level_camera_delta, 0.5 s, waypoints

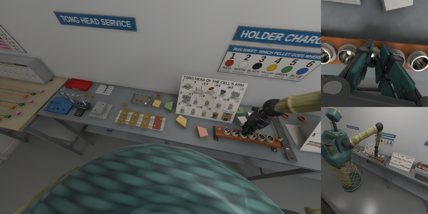R 548 691 324, 1 100 -2, 92 -2 -39, 15. Base. Camera 1637, 0 81 59, 100 0 0

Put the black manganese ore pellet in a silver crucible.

R500506500500500499497 B500500500
